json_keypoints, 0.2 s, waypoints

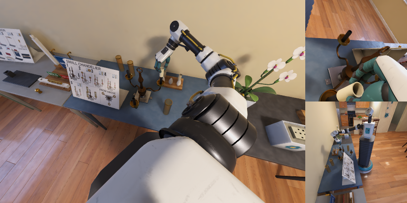R 391 -482 999, 0 0 -100, 26 97 0, 20, tips 15 30 124, 24 64 125, 6 64 125, -10 43 56, -22 42 51. Base. Head -44 57. Camera 48 -55 1473, 37 -37 -85, -70 -72 1
{"arm": {"points": [391.0, -482.3, 1118.6, 385.8, -501.5, 998.6, 396.1, -463.2, 998.6], "thumb": [15.3, 29.5, 124.3], "index": [24.2, 64.0, 125.0], "middle": [6.3, 64.2, 125.0], "ring": [-10.4, 43.2, 55.8], "little": [-22.0, 41.8, 51.0]}, "base": [0.0, 0.0, 0.000], "head": [-0.773, 1.000]}

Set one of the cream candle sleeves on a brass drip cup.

{"arm": {"points": [391.1, -482.8, 1092.8, 387.8, -494.8, 972.8, 394.2, -471.1, 972.8], "thumb": [16.3, 40.4, 121.4], "index": [23.2, 58.3, 123.3], "middle": [6.1, 59.8, 123.5], "ring": [-10.6, 43.5, 55.5], "little": [-21.4, 41.1, 51.3]}}
